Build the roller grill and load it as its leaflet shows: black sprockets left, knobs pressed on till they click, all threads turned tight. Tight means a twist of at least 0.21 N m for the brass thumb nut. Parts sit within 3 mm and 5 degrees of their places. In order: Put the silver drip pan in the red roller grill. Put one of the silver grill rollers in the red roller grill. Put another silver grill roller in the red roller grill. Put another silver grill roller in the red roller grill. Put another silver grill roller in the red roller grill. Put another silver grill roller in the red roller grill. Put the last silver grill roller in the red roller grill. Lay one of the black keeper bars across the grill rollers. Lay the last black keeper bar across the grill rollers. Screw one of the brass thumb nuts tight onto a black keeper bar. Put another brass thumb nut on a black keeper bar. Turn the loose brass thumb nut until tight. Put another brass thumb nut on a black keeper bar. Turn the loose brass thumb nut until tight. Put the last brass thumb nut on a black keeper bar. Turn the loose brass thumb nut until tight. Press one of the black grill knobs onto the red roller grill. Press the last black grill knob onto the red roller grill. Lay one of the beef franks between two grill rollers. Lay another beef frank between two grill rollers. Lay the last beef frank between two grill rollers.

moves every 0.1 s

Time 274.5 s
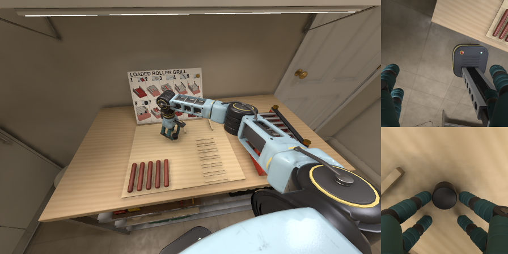C546 R475631367500600501446501416030t519478632i519524631m481524631r481477631e542569328 L390542256500600500588500547111t519566631i519434631m481434631r481566631e398509183 E472546

Rt500503499i500493500m500493500r500506499
Rt500500499i500501499m500495500r500505500
Rt500509497i500490497m500493498r500507498
Rt500519493i500476491m500481491r500520491
Rt500527488i500463482m500470482r500530482
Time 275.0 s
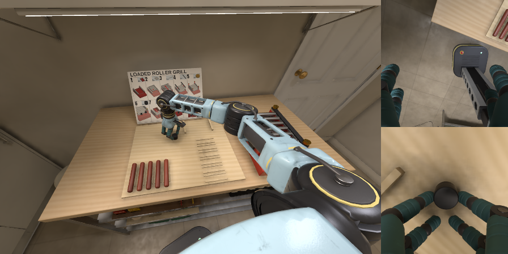C546 R475631367500600501446501416026t519481631i519523631m481510629r481490629e541569328 L390542256500600500588500547111t519566631i519434631m481434631r481566631e398509183 E472546

R501498499t500527487i500460479m500473482r500528482
R501489499t499525489i500461480m500480487r500521487
R503478499t499523489i500463481m500481488r500520488
R514468495500499501500t500523490i500463482m500481489r500519488
R529465490500498500500t500522490i500464482m500482489
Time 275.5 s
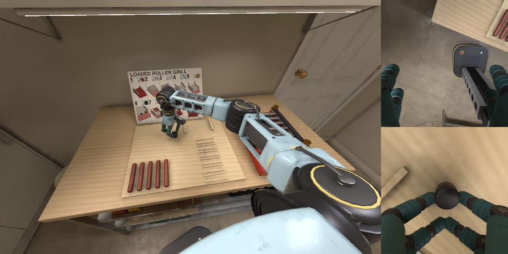C546 R476625366500600501447501415025t518483631i519523631m481505626r481495627e544567329 L390542256500600500588500547111t519566631i519434631m481434631r481566631e398509183 E472546

R547466484500496500500
R559469480499495500500r500518489
R567473477499495500500
R569475475498495500500
R570477475499494499500
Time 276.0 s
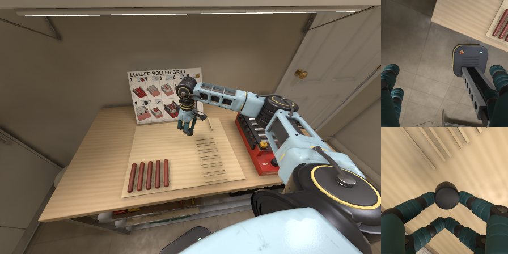C546 R499612358499600502452501412025t518483631i519523631m481506626r481495627e570563327 L390541256500600500588500547111t519566631i519434631m481434631r481566631e398509183 E472546

R570478475498494499500
R571480475498494499500
R572481475498494499500
R572482474499494499500
R571483474499495499500
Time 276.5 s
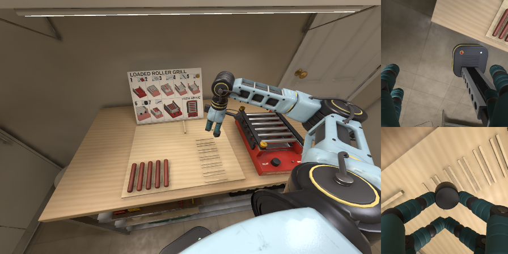C546 R529604348499600502460501408025t518483631i519523631m481506626r481495627e598556311 L390542256500600500588500547111t519566631i519434631m481434631r481566631e398509183 E472546

R571484474499495499500
R571485474498494499500
R572486474498494499500e533481433
R572487474499494499500t500521491i499464482m500483490e526483429
R572489474499494499500e519488429
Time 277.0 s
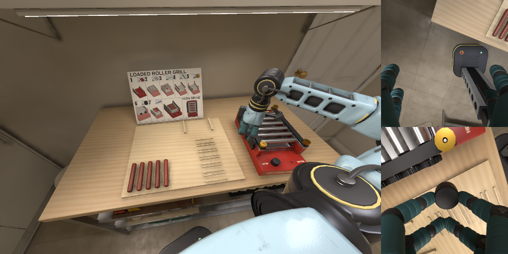C546 R560597337499600501468501405025t518483631i519523631m481506626r481495627e615546283 L390541256500600500588500547111t519566631i519434631m481434631r481566631e398509183 E472546

R572491474499494499500
R572494474499494499500
R572497474499494499500
R570504474499494499500
R564510476499494499500e495501454
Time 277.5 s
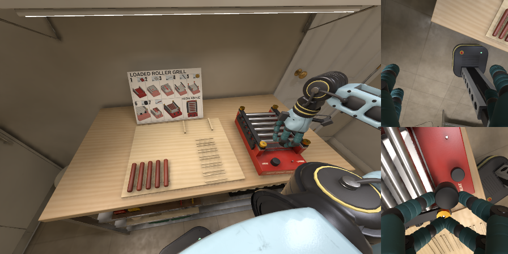C546 R590595327499600500476500403025t518483631i519523631m481506627r481495627e617542255 L390541256500600500588500547111t519566631i519434631m481434631r481566631e397509184 E472546

R548517482
R531521488500497499500
R516516494i499464482
Ri499464482
Ri499464482
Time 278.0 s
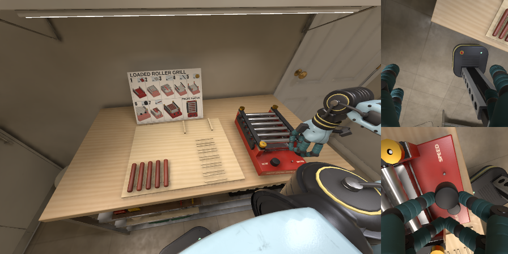C546 R604602322499600500480500402025t518483631i519523631m481506627r481495627e615543246 L390542256500600500588500547111t519566631i519434631m481434631r481566631e397509184 E472546

R500500499i499464482
Ri498464482
Ri498464482
Ri498464482
R499500500i498464482
Ri498464482
Ri498464482
Ri498464482
Ri498464482
Rt501521492i498464482
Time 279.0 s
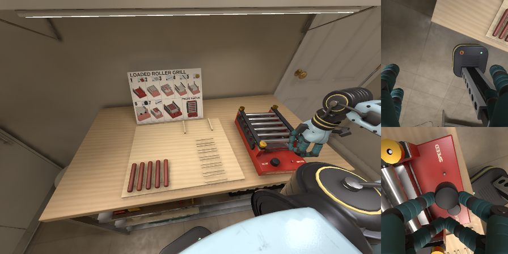C546 R604602322500600500480500402025t518483631i519523631m481506627r481495627e616543246 L390542256500600500588500547111t519566631i519434631m481434631r481566631e397509184 E472546

Ri498464482
R502504499i498464482
R507512499i498465482r500517489
R510521499t500520492i498465483m500484491r500516491
R509527499i498466483m500485491
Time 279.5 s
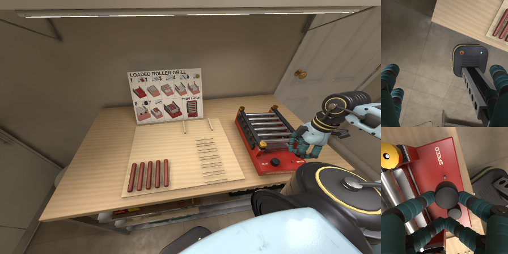C546 R605606322500600500480500402025t519483631i519523631m481506627r481495627e616544247 L390542256500600500588500547111t519566631i519434631m481434631r481566631e397509184 E472546

R506529499t499519492i498467484m500485492r500515491
R503528499i498467484e501504504
R501523499i498467484m500486492e501505504
R500518499i498467485r500515492e501505503
R500512499i498467485
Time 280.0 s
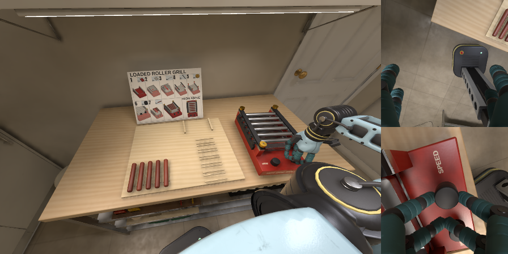C546 R607617322500600500480500402025t518483631i519523631m481506627r481495627e616545248 L390542256500600500588500547111t519566631i519434631m481434631r481566631e397509184 E472546

Ri498467485
Rt500518493i498468485
Ri498468485r500514492
Ri498468485
Ri498468485
R500501500i498468485
R500504500i497468485m500486493
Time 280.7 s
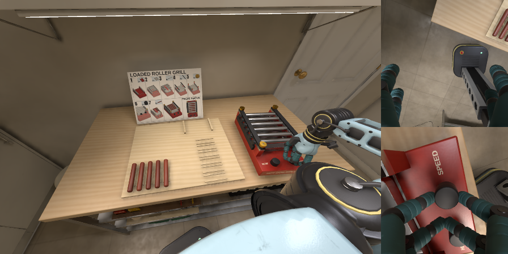C546 R607619322500600500480500402025t518482631i519523631m481506627r481495627e616545248 L390542256500600500588500547111t519566631i519434631m481434631r481566631e397509184 E472546

R500507500i497468485
R500509499i497468485
R500509499i497468485
R500511499i497468485
R500512500i497468485m500486492
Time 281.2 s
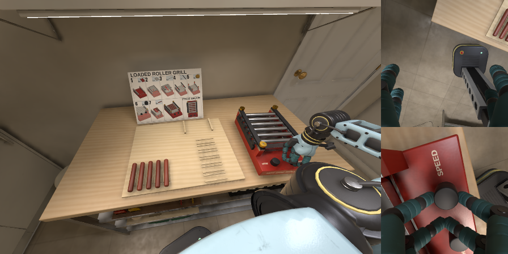C546 R607621322501600500480501402025t518482631i519522631m481506627r481495627e617545250 L390542256500600500588500547111t519566631i519434631m481434631r481566631e398509184 E472546

Rt501520492i497468484m500485491r500515491
Rt500523490i500468486m500484490r500516490
Rt500524489i500466485m500482489r500518489
Rt500525489i500465484m500481489r500519488
Rt500525488i500463482m500480487r500520487
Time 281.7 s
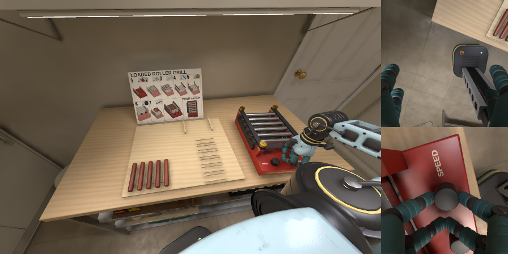C546 R607622323501600500481501402025t519482630i519523631m481505627r481495627e617545250 L390542256500600500588500547111t519566631i519434631m481434631r481566631e398509184 E472546

R500506499t500526488i500462481m500479486r500521486
R500502499
R500499499t500526488i500461480m500478486r500522485
R500497499
R500497499
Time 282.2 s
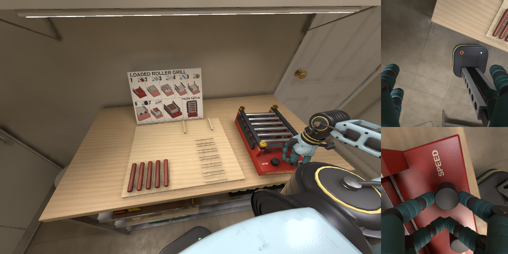C546 R607621322500600500481500402025t519483630i519523631m481505627r481495627e616545249 L390542256500600500588500547111t519566631i519434631m481434631r481566631e397509184 E472546

hold
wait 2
Rt500513495i500478493m500489494r500512494
R499500499t500500499i500500499m500499500r500499500
Rt500498500i500502500m500502500r500498500
Rt500496500i500504500m500504500r500496500
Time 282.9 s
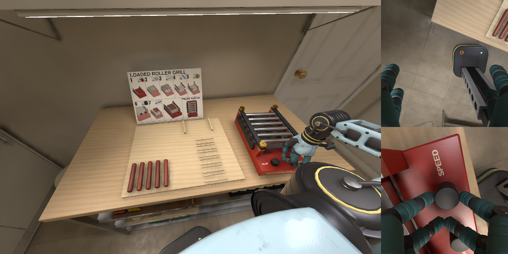C546 R607621322500600500480500402030t519480630i519526631m481507627r481493627e616545249 L390542256500600500588500547111t519566631i519434631m481434631r481566631e397509184 E472546

Rt500491501i500508500m500514502r500486502
Rt500490501i500508500m500516503r500484503
R500499499t500494500i500504500m500515503r500484503
R500496499t500498500i500497500m500511502
R500487499r500494501e499501498
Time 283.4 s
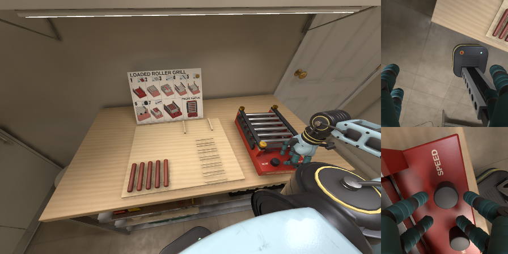C546 R607621322500600500480500402043t519472631i519531631m481525630r481475631e616545249 L390542256500600500588500547111t519566631i519434631m481434631r481566631e397509184 E472546

R499476501r500496501e499501497
R493464509500498500500e501501503
R482456517500494500500
R463457523500486500500m500501500r500499500
R446463524500479500500
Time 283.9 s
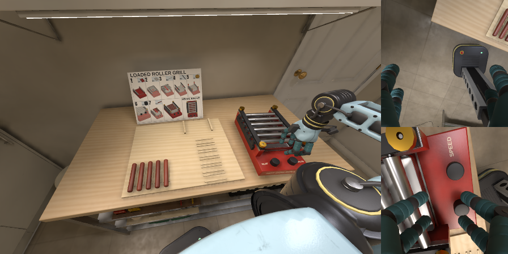C546 R599605328500600500490500401041t519472631i519528631m481527631r481473631e617545252 L390542256500600500588500547111t519566631i519434631m481434631r481566631e397509184 E472546

R432473522501473501500
R425481519501470501500e501506550
R421489515501468501500e499510554
R419494512501468501500
R418498509501468501500
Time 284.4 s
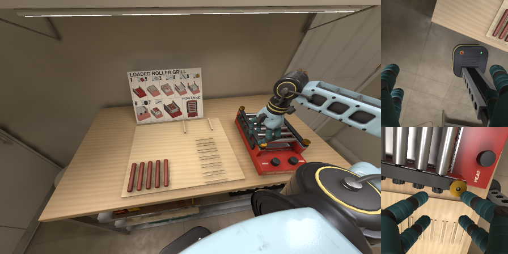C546 R567598335500600501534501406041t519472631i519528631m481527631r481472631e617546273 L390541256500600500588500547111t519566631i519434631m481434631r481566631e397509184 E472546

R418501506501468502500
R418504504501468502500
R418505502501468502500
R418507499501468502500
R418509497501468503500
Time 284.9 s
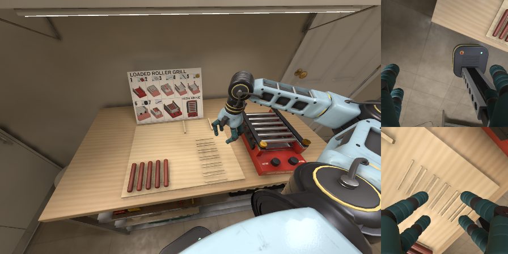C546 R533600337498600502573502432041t519472631i519528631m481527631r481472631e605552303 L390541256500600500588500547111t519566631i519434631m481434631r481566631e398508183 E472546

R418511494501468503500e445514556
R419512492501468503500
R420514488502467502500
R421516484501467503500
R423518478501467503500
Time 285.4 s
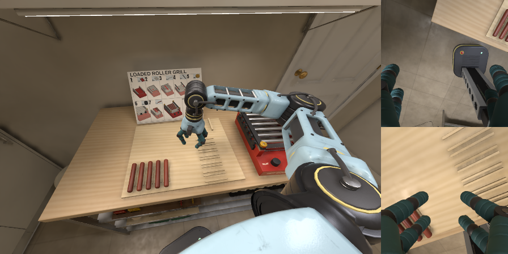C546 R498606333495600500596505473041t519472631i519528631m481527631r481472631e580558324 L390542256500600500588500547111t519566631i519434631m481434631r481566631e398509183 E472546

R426520472501468503500
R435521462501469503500
R447522454500473502500
R465519454500481502500
R482514460500489502500
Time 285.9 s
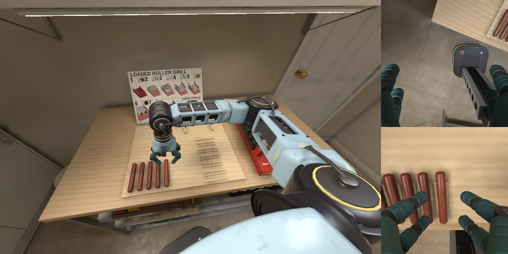C546 R475614317494600498599506511041t519472631i519528631m481527631r481472631e555564330 L390542256500600500588500547111t519566631i519434631m481434631r481566631e398509183 E472546

R494508474
hold
hold
hold
hold
